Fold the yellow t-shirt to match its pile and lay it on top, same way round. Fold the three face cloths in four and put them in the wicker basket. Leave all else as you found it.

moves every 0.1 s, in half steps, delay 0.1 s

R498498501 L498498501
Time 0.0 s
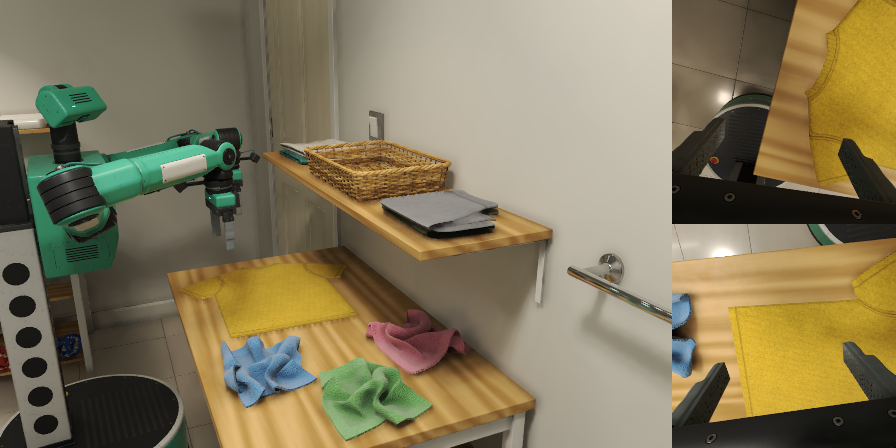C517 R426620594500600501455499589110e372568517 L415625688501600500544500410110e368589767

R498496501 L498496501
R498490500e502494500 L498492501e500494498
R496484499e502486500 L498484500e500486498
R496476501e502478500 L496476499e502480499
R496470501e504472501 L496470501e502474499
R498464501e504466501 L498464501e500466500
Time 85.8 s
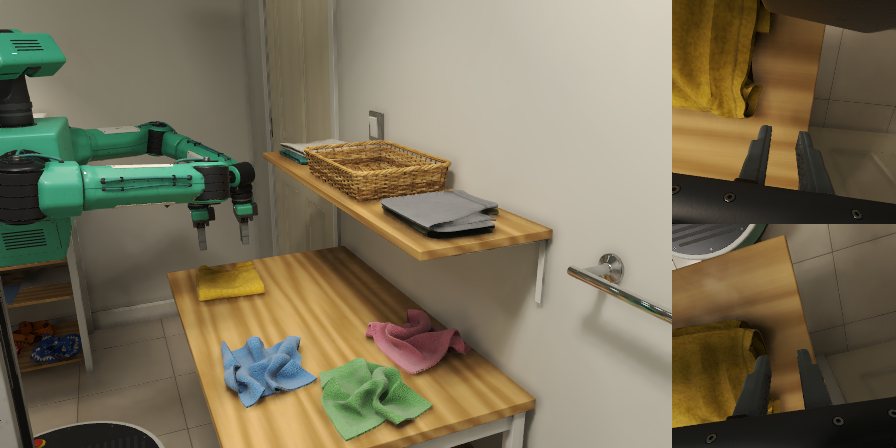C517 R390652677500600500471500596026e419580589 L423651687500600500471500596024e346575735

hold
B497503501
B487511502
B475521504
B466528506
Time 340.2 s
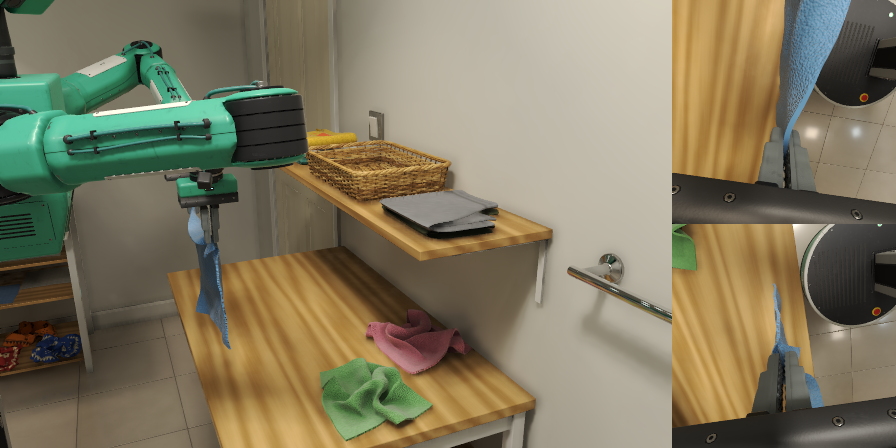C517 R433597530498600506407500463004e474528444 L412597583502600494407500463003e366512662

hold
hold
hold
hold
hold
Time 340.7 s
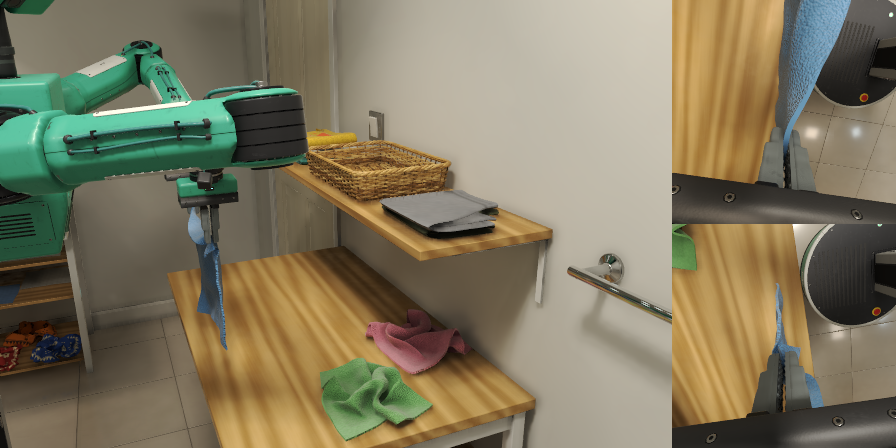C517 R433597530498600506407500463004e474528444 L412597583502600494407500463003e366512662

hold
R473512491498500508500 L470506495496500507500
R448524487497500514500 L446512493495500513500
R441532487494500517500 L440518493494500517500
R449536489494500517500 L448522495494500517500
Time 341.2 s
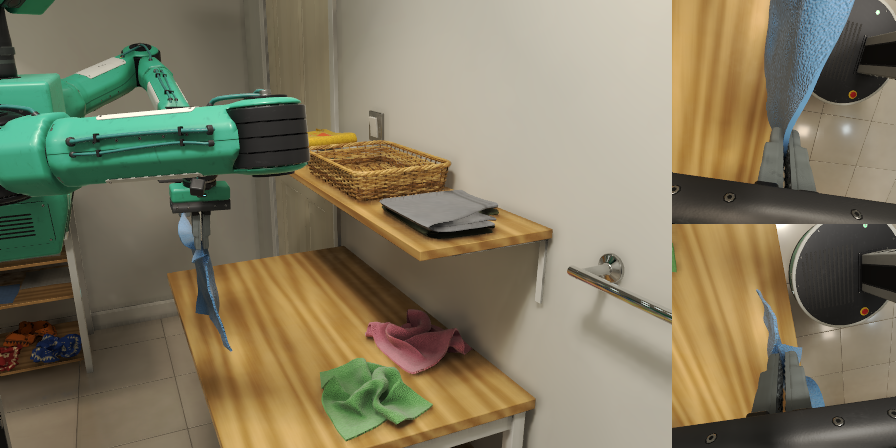C517 R426600528491600504407493463004e475531445 L405599582497600491407494463003e364514663

R461542492494500515500e502532515 L457530498494500515500
R470546497495500511500 L469536501495500511500
R477552501496500507500 L474544504496500507500
R481556501499500506500 L478550505499500506500e503528505
R485558500499500504500 L483552502499500506500e512522501
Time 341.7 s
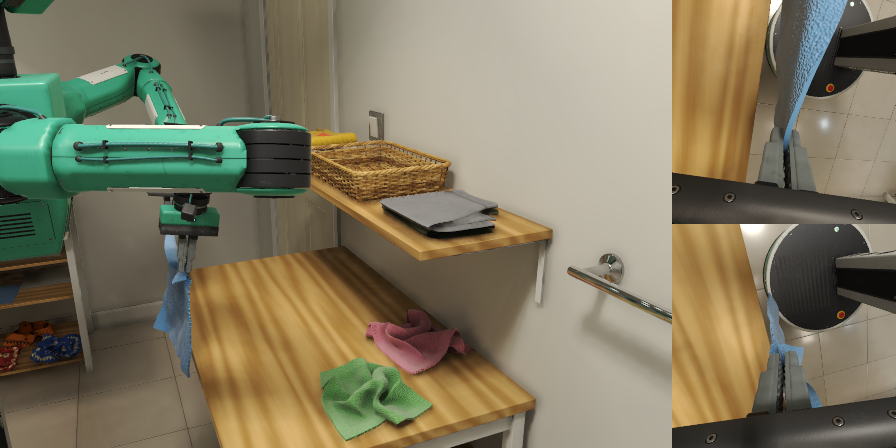C517 R417613528480598499409481464004e476540449 L396609583486598486409482464003e362521666

R490558498499500504500 L487556501
R500560498 L498558501500502502500
R508560500 L507558504e510558502
R517552504 L517552506e510554500
R525544508 L522544510
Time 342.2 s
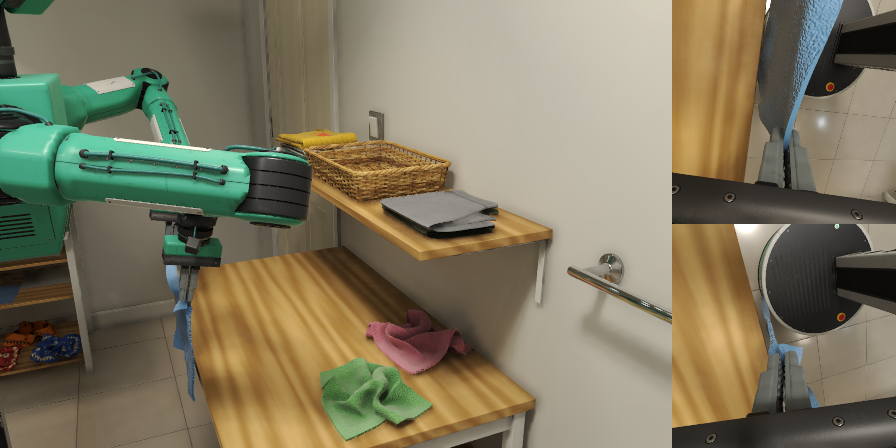C517 R417629528478597499409479464004e475551451 L396624584483597486409479465003e365531666

R534534511500500498500 L536534513
R544526513501500496500 L545526517502498499500
R551520517e501496504 L552520521
R553516519 L556518522501500496500
R553514519501500496500 L556516522501500496500
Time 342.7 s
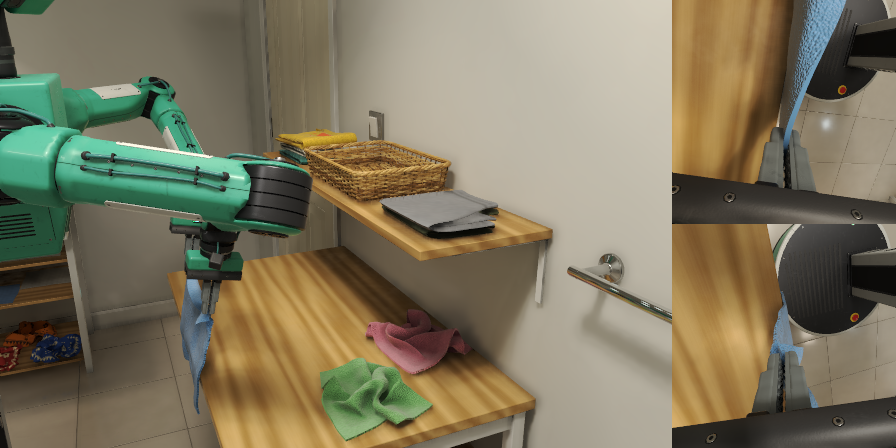C517 R428637533479598499409480464004e475554451 L407633588484598486409480464003e369536665

R551512517501500494500 L554514522503500497500
R551510517501500494500 L554512522503500495500e523502489
R553510517501500494500 L556512522503500495500e526500488
R553510517501500494500 L556510522503500495500e523502489
R555510518501500494500 L554510522501500494500e521506491
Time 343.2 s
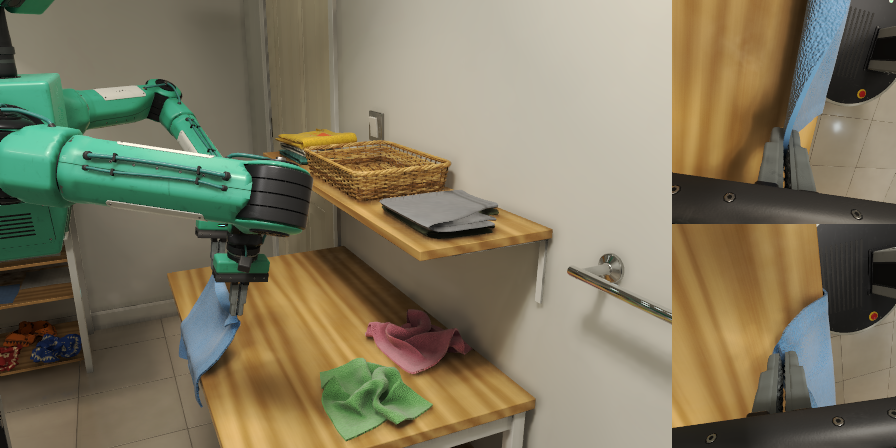C517 R442641538483598500408484464004e475554453 L422637594487598488408484464003e374538662

R555510518503500495500 L554512522501500494500
R553510519504500493500 L554514522504500493500
R553512519502500490500 L554514522504500493500
R555512520502500490500 L556512522504500491500
R555512518504500491500e500500516 L556514522504500491500
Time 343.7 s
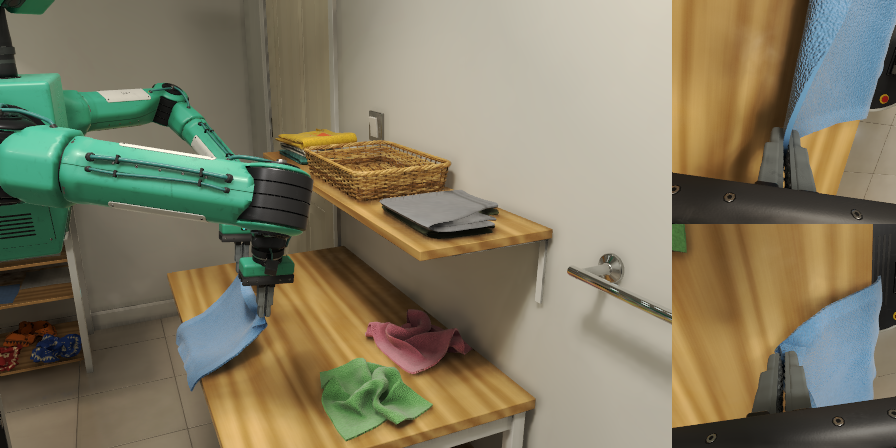C517 R456645544488599502408490463004e474556456 L436642600493599489407489464003e379540660

R551510517504500493500 L550514521504500491500
R534504511501500494500 L532506514e517500490
Le510496494
L501494502
hold
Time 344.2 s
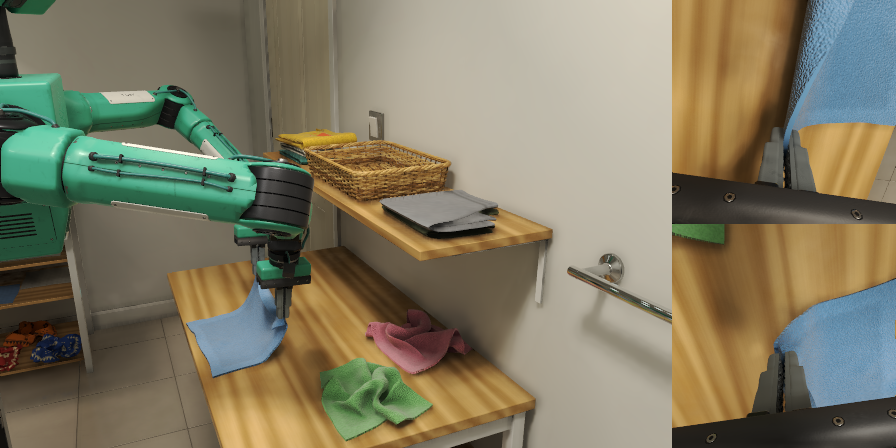C517 R464648547492600504407494463004e474556458 L445644603497600491407494464003e383542657

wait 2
L500496500
L498496500
R496496493501500494500 L485492492503500497500
R487494486504500491500 L471488485504500491500
R480494483505500487500 L462488480505500487500
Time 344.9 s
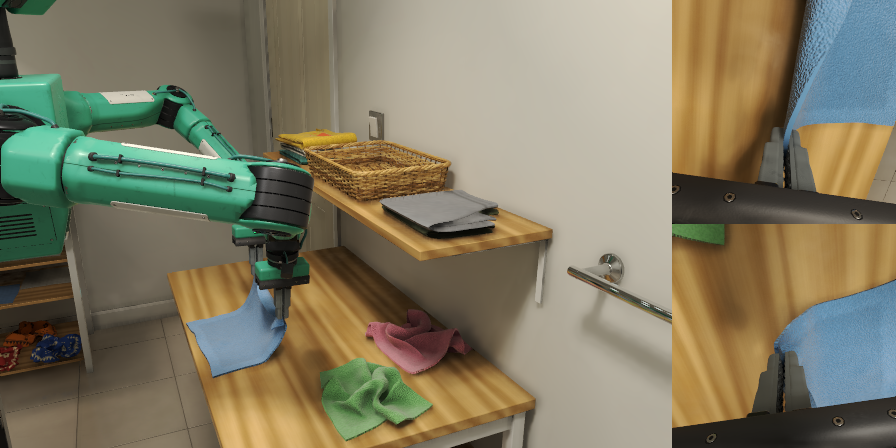C517 R464648547495600505407497463004e474556458 L443644602499600492407496464003e383542658

R476496482505500487500 L460490480506498485500
R474498481506500485500 L458494479508498485500
R472500481506500483500 L460498480508500485500
R470502480506500483500 L460502480508500485500e488502507
R470504480506502483500 L460502480508500484500
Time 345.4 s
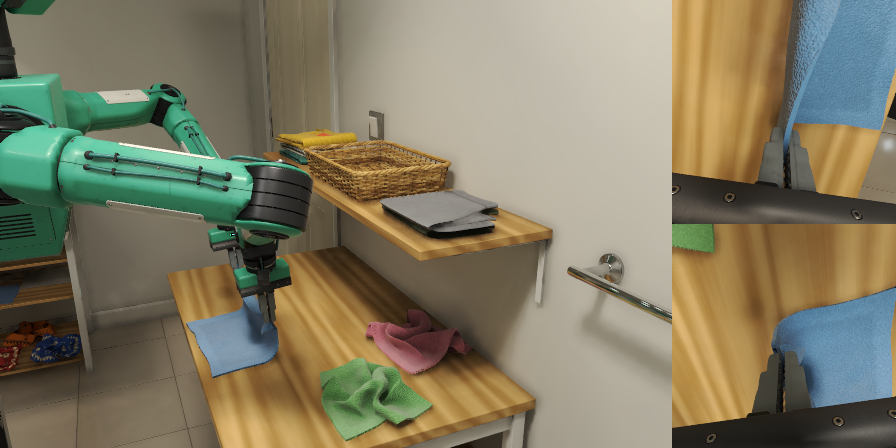C517 R457648542508599511408511463004e474555454 L433643597512599497407510464003e377541661

R470508478507502481500 L460506480509500482500
R472510479507500479500 L462510480509500480500
R474512481507500479500 L461514482509500480500
R474514481507500479500e495522505 L463516483509498480500
R478516482508500477500 L467518484510498478500
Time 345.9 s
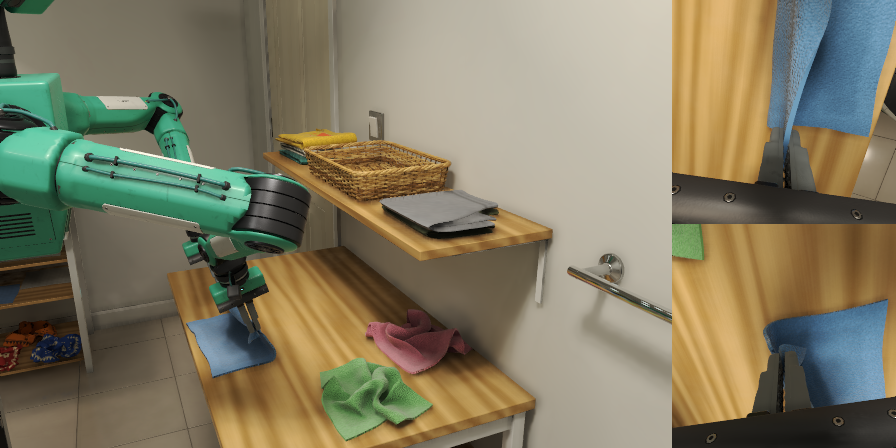C517 R449651538524595517411529465004e474560452 L423647591529596504411529466003e373547662

R478518482508500477500 L469522484510500478500
R480520483508500477500 L471524485510500478500e474570498
R480522483508500477500 L471526485510500478500e470576495
R481524485508500477500 L470528486510498478500e480566491
R483524485508502477500 L472528489510498478500
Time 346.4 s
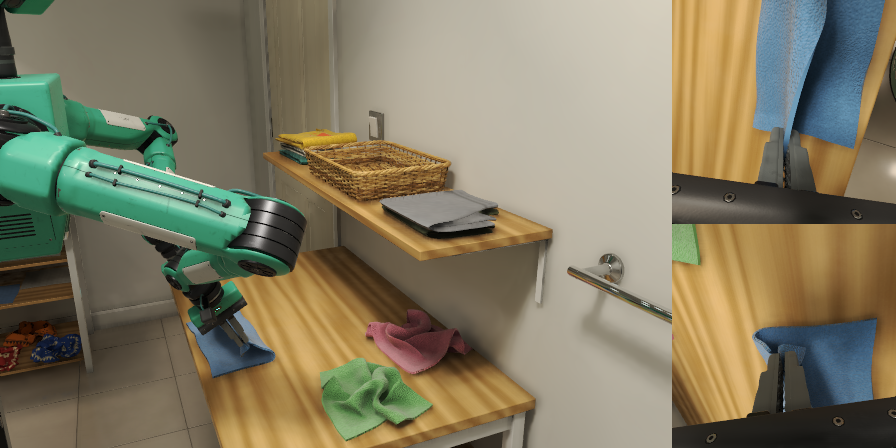C517 R443657534542587525419548467003e471569452 L416654587547587510418548468003e368563662

R485526486508502477500 L476530490510500478500e479562486
R486526488508500477500 L478534490510500478500e467570485
R488528489507500481500 L480536491509498482500e471564483
R492528490506500483500e480542499 L483536494506498485500e484548480
R496520491e483534494 L489524495505500489500
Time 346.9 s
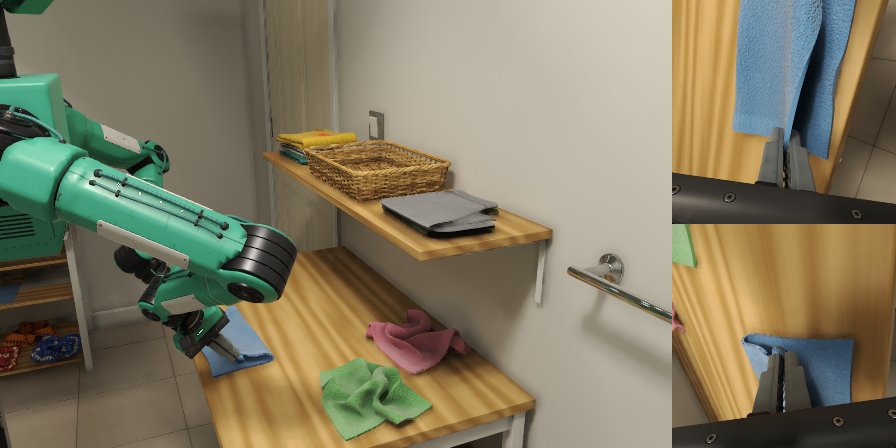C517 R439664532557577530429564472003e467580455 L410663584562577516429564472003e362580658

R500508494501502494500 L494510499
hold
hold
hold
R505488497495502513500 L500496502502498500500
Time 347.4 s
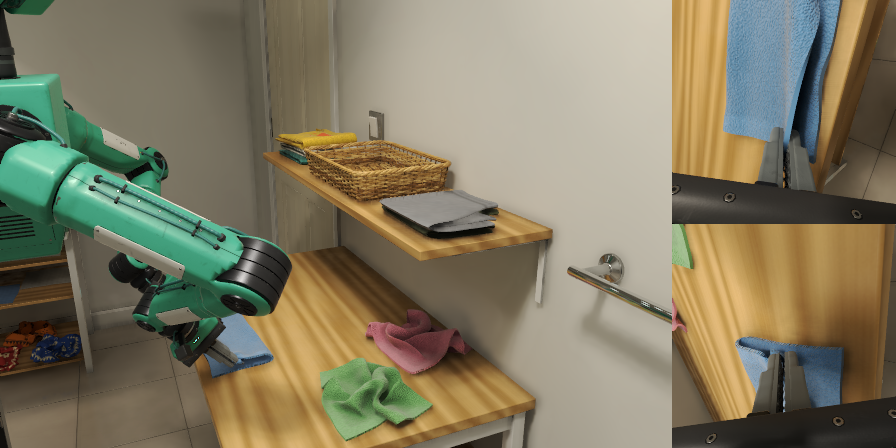C517 R438666532559574531431567472003e465585454 L409666583565574517431567473003e361584656

R505482497489502526500
R505480495486502532500
R501482496486502532500
R501484496485502533500e518452492
R501486496485500533500e518452494 L499496504
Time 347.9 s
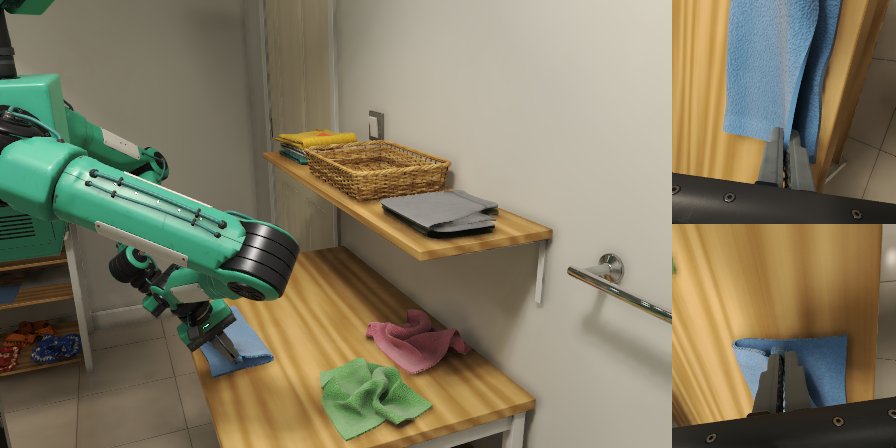C517 R439663532540589523417546467003e468578451 L409666583565574517430567473003e361584656

R503486497488500532500e514456493
R501488496488502532500
R501490496485502533500
R501492496486502532500
R501494496491502518500
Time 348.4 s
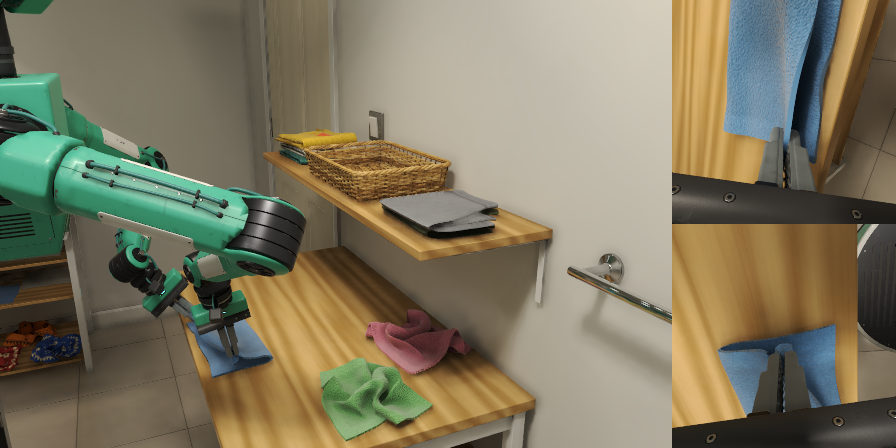C517 R438661532511599512408515463003e471568450 L409666583565574517431567473003e361584656

hold
R501496496500500502500
hold
R503496497
R503498497
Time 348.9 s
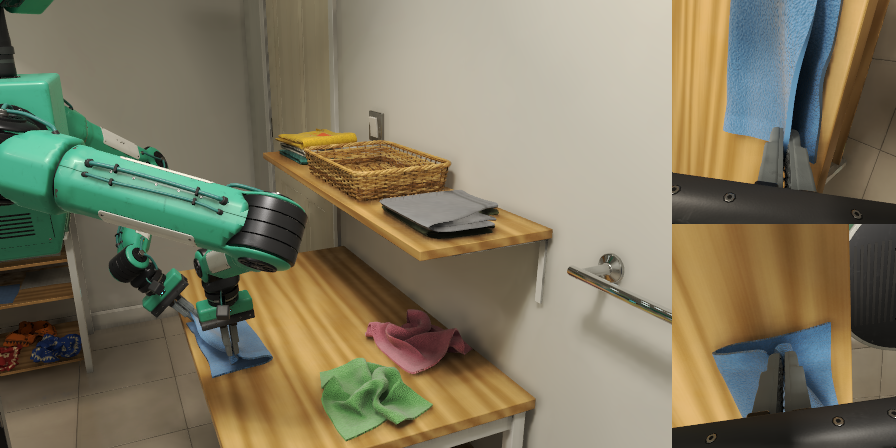C517 R438661532505599510407508463003e472566450 L409666583565574517431567473003e361584656

R503502497496502507500
R503506497492502515500
R503508497491500518500
R502508499491500520500
R505512497490500522500
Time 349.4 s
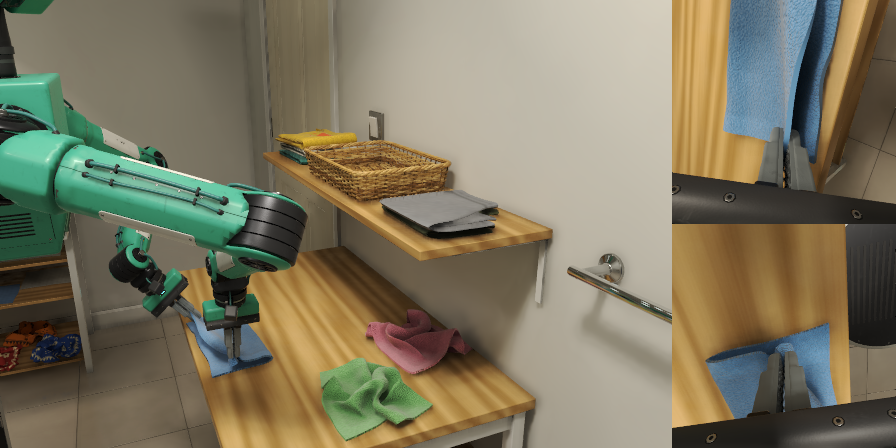C517 R438663532494600505407497463003e472566450 L409666583565574517431567473003e361584656

R505512495490502522510 L499498504500498500510
R503508495494502515509 L499496504500498500509
R503502497497500503521 L499494504502498499515
R499498498501500496500 L500490500502500499500
R495498497504500493500e502494500 L499490498500500502500
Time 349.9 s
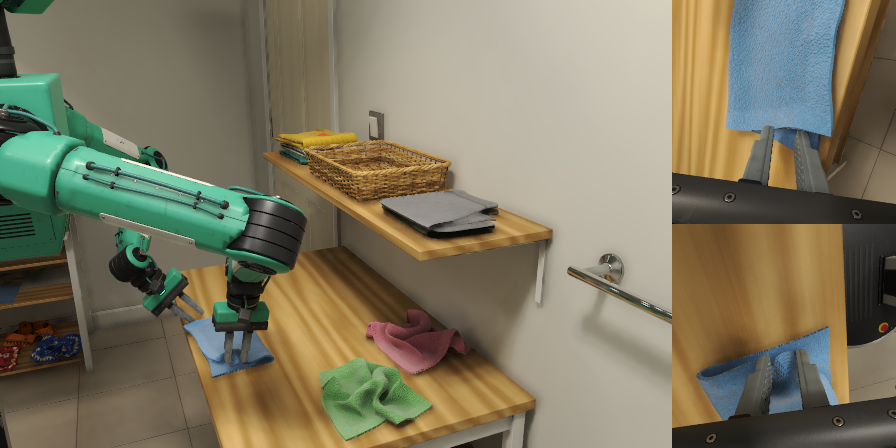C517 R439666531482598500408483464024e471568451 L409665584565574518431567473020e361584656

R484500492505500489500e502496500 L491494494495500511500
R474502487506500485500 L482500491493500521500
R466506481507500481500 L472506489489500528500
R462506480506500483500 L467506485486500532500
R457506481504500491500 L465504485485500533500
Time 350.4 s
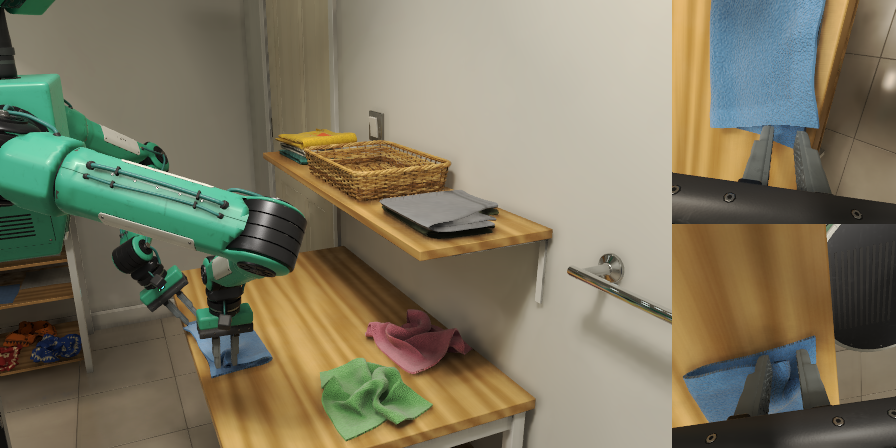C517 R433667528495600505407497464024e471568450 L405665582552585512421553469020e361581658

R458504479 L465502485488500532504e515474506
R458500479 L468496486489500528500
R461492482500500500504 L472488487489500528507
R470470486 L484466492489500528500
R480450489e509472498 L495448497489500528500
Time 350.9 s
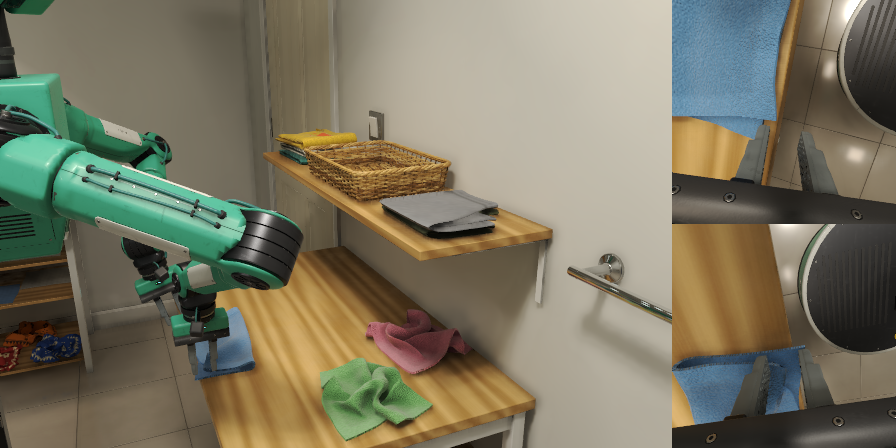C517 R423666524497600506407500464028e470572449 L396664579526597502410525465028e363575660

R491462494e508474500 L500460500493500519500
R497484497e504488501
L499498498
hold
hold
hold
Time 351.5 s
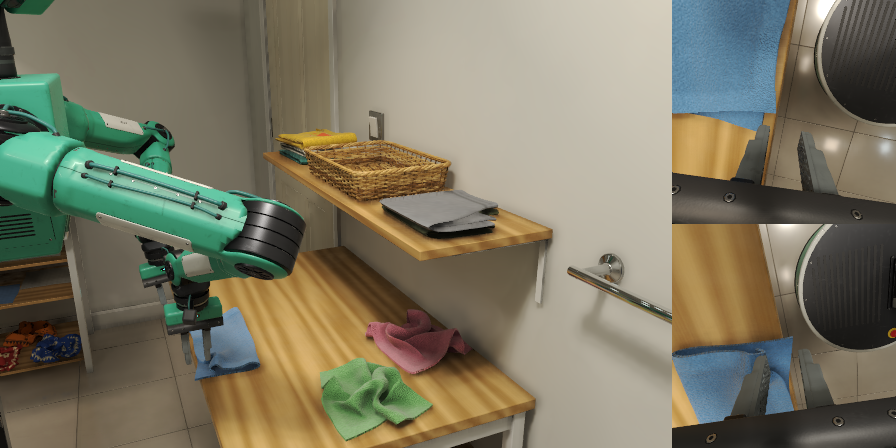C517 R421660523497600506407500464028e471568448 L396658579515599498408514464028e366567662

hold
hold
R501502496
L500498498
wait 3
R515498508499500498491 L515500508499500504491
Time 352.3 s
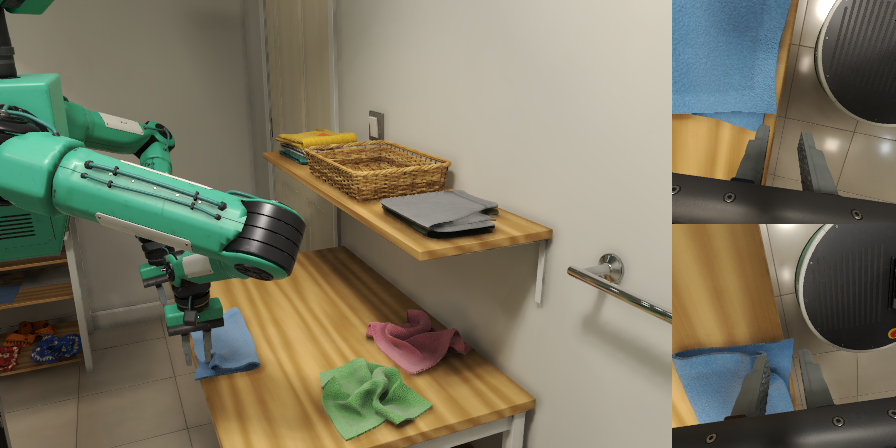C517 R422660522497600506407500464028e471568448 L397658579515599499408514464028e366567662

R531496516499500498483 L531500518498500508483
R536496521498500500500 L536502521500500508500
R534498519498500500497 L534504521500500508497
R531498516496500499500 L532506520500500510500e522480495
R529498515496500499493 L533506518500500510494e524482494
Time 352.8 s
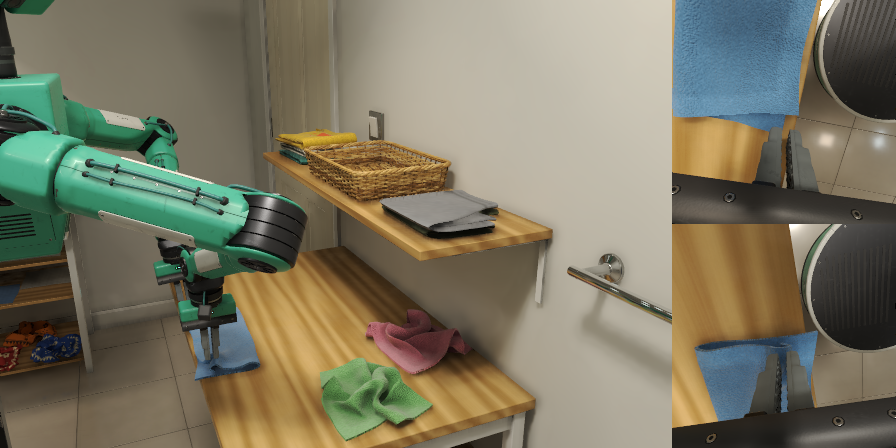C517 R429660527498600505407500464007e472566450 L404659583509600498407508464006e368564662

R529504517497500497500 L533510516502500509500e525490492
R531512516497500497500 L531516516502500507500e526498488
R526520513497500497500 L526524513502500507500
R518528509496500499500 L518532509503500505500
R507536504 L509538504
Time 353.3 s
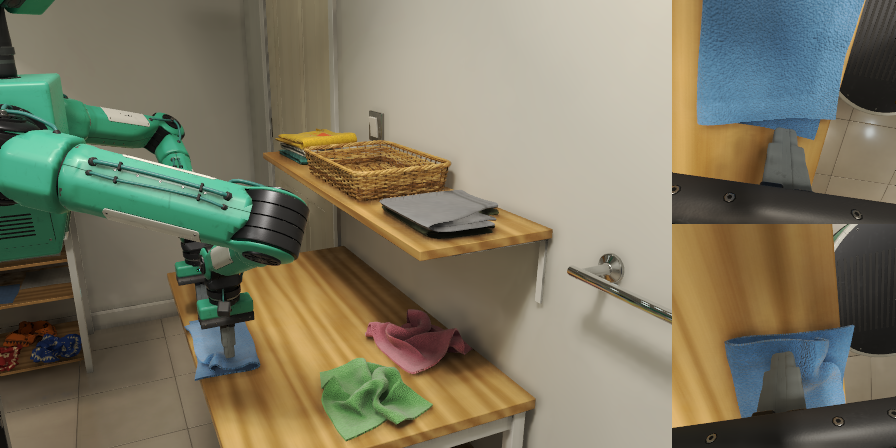C517 R437663531500600501407500464000e472565454 L412663588501600499407501464000e374561659

R502538500 L500538500
R499526498 L499524498500500500500
R499508498500500498500
hold
hold
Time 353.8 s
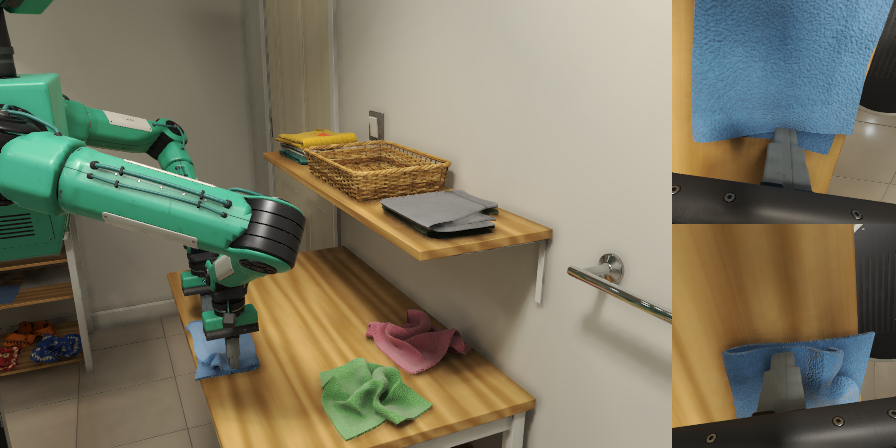C517 R438669532500600500407500464000e471569456 L414669588500600500407500464000e376565657

R497502497 L491504496
R493502496 L483504494
R491504496 L474506489
R487504493 L470504488
R485504492 L466504487
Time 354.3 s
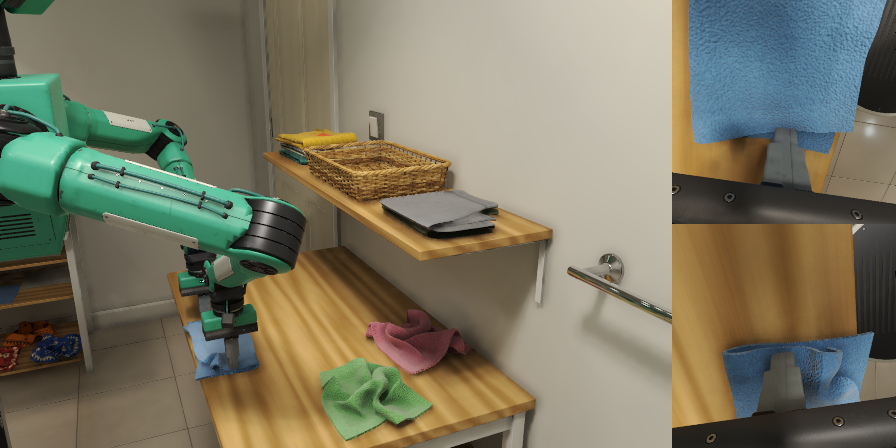C517 R438670532500600500407500464000e471570456 L412670587501600500407500464000e375566658

R487504493 L468506488
R489504493 L471506491
R489504493 L475506492
L483506494e505502497
hold
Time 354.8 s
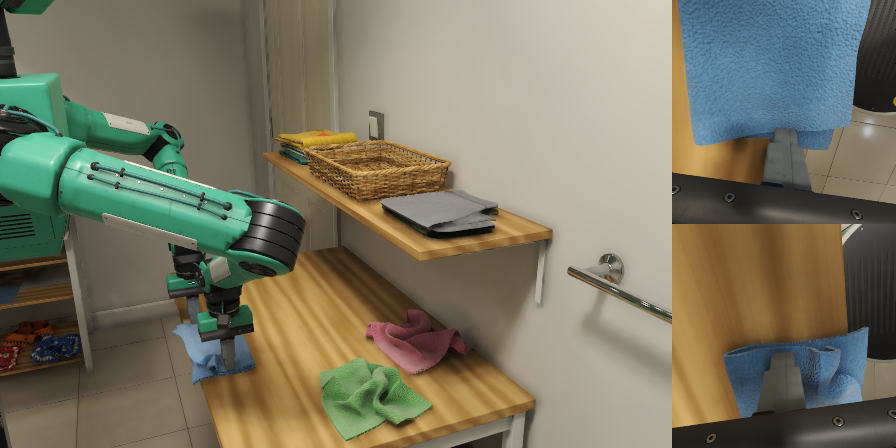C517 R436669531501600500407501464000e471570456 L406670585501600499407501464000e373567658

hold
R493476496505500495510e506484493 L492478498501500494510
R489450495511498488518 L490454500501500486518
R487450495515498483500 L490454500499502477500
R484464492517498482508 L488468497500502475508
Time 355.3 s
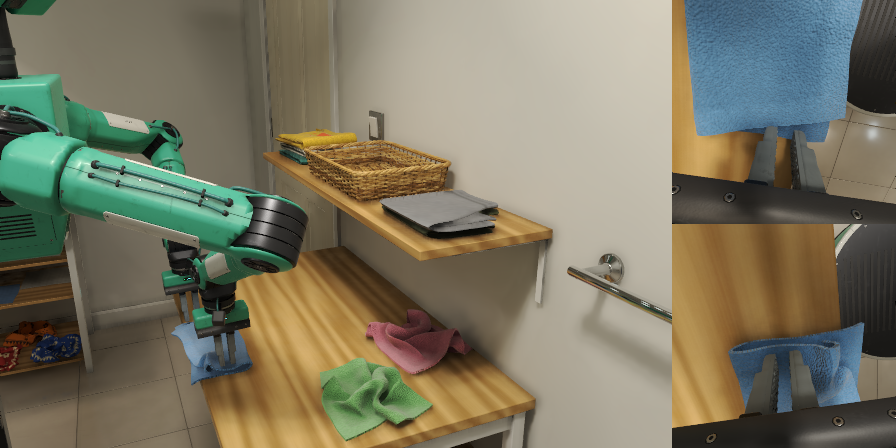C517 R435665530504600504407506463018e472568454 L404665585506600500407505464018e371566660

R480478491519498482500 L485478494500502473500
R476482490519496482508 L483482494500502473508
R472484487519496480500 L479486493499504473500
R468486486519496480507 L477488492499504473507
R468490486519496480500 L479488493499504471500
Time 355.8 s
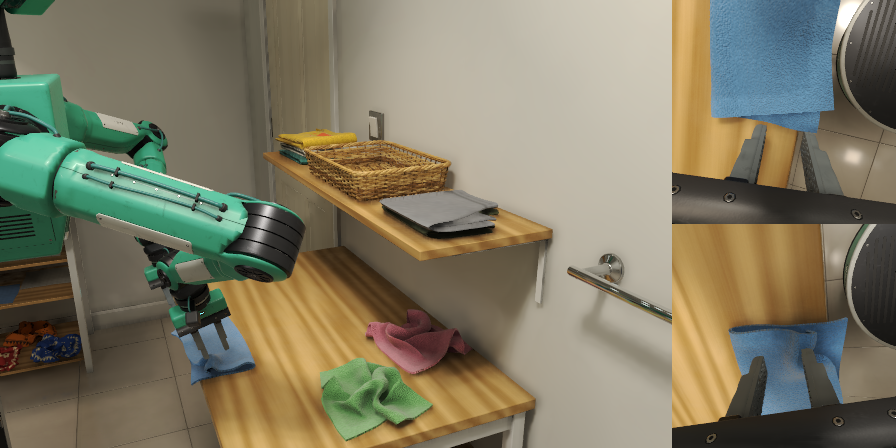C517 R429658528521595521411528464034e471570448 L401659584530596499410527466034e358567664

R470492486519496480505 L482490491501502471506
R472494487517496480500e485532492 L484494492501502471500e463518501
R474498487518496478505 L485496492501504471504e465518500
R474504487518496478500e474550481 L487502495503506472500
R476510488516494477504e463562466 L489508495504506474504
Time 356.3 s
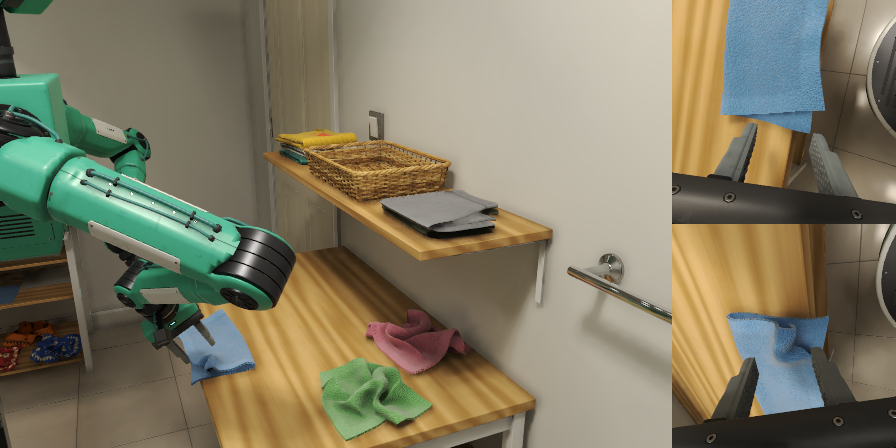C517 R422656525537585538420550468051e467579445 L396657582553585497419550468051e346573665

R476516488516494477500e456566460 L489512495505504472500e457534491
R478522488516494477503e452564459 L489518495505504472503e447540489
R478526488516494477500e450560459 L489522495505506472500
R480526491516496479500e451552463 L491522496504506474500
R487518493510498486500e469532476 L495514497502504484500
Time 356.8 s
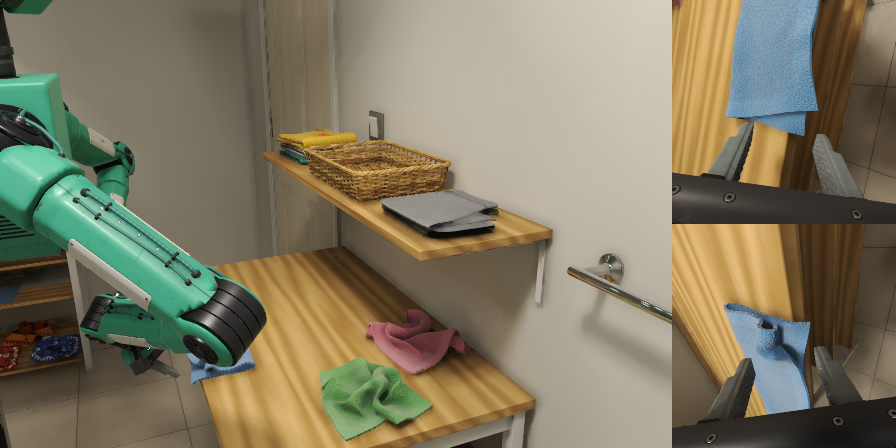C517 R416661522551569551433569473058e455596435 L393661581572569497433569474058e335581663

R495504497503498495500e488510491 L499504498
hold
hold
R502518499500502500509e488512489 L502516499506492501509
R508536500498504500512e476522482 L508532500512486503512
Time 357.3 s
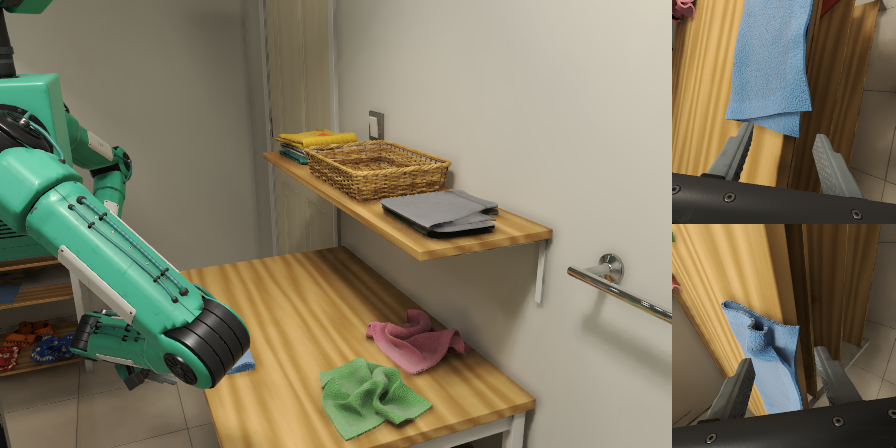C517 R415663522555564555438574475058e451600432 L393663581577564497437574476058e334584662

R515536500496504499500e481516487 L515530500513486505500
R520522503 L519520505511488505500
R529514509 L526512511
R536506513 L533506515
R536500513 L535500515
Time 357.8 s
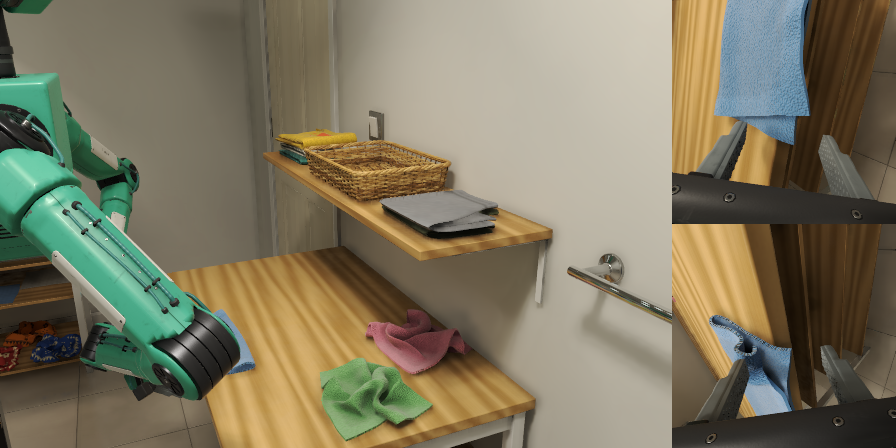C517 R419670523556564552438574475070e448603430 L397670582575566510438574476070e340591657

R530496512500502500494 L530496512500500500494
R515488506e513490507 L515488506
R500480500500500500482 L502480499500500500476
R491482496 L493480496
R491486496500500498490 L493484496500500498483
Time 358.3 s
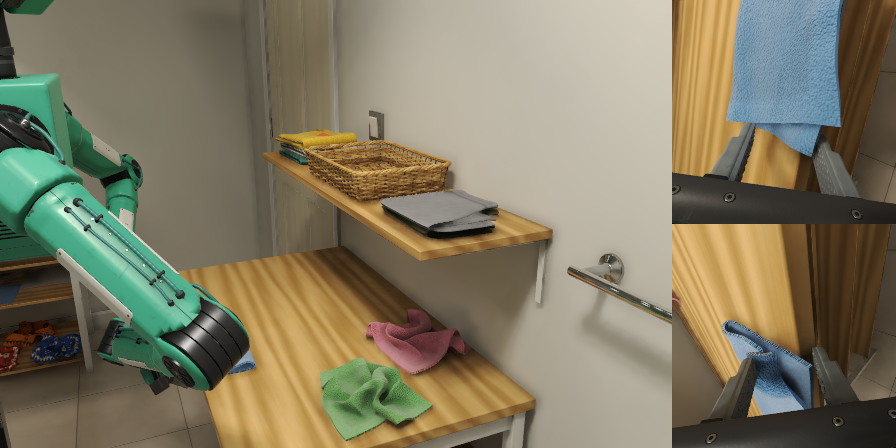C517 R425669525556565552437574475047e451600430 L403669584574566510437574476047e342589658

R487498495500500498490 L487498495
R487506495500500500490 L491504496500498498488
R489510495500500500490 L489510495
R489510495500500500490 L489508495500500500491
R491508496500500500490 L491508496
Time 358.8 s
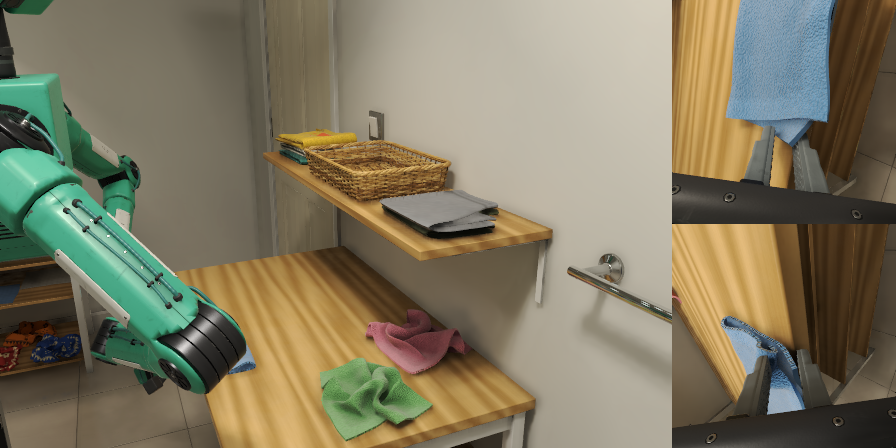C517 R423668524556564552438574475026e449601430 L401668583575566511438574475018e341590658

R493506496500500500492 L493506496
L495504497
R497502497
hold
R498500500500500500495 L498498500500500500495
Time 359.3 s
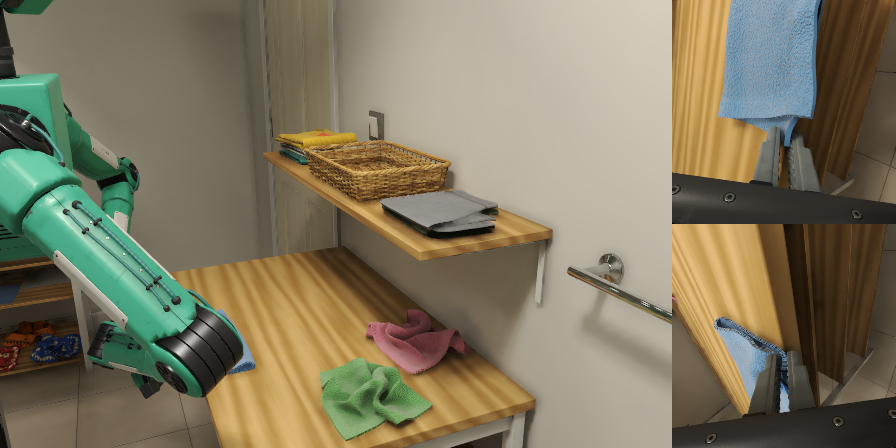C517 R421670524557564552438574476008e448602430 L399670583575566510438574475009e340591657

Le508496500
R497504497
hold
hold
L499500498500500500490
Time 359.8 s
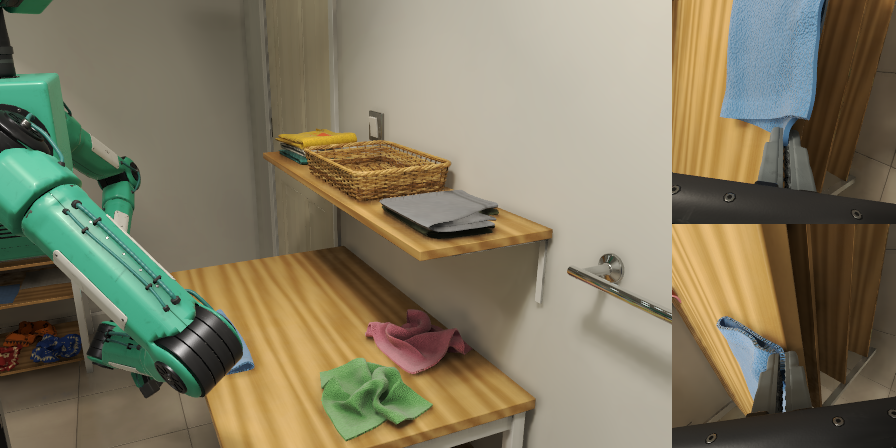C517 R421669524557563552438575476004e448602430 L399669583575566510438574475003e341590658

hold
hold
R497482497494500515500 L498480500497500514500
R496462499489500526500e530462495 L498458500492500525500
R500450502486500530500 L502446500489500528500
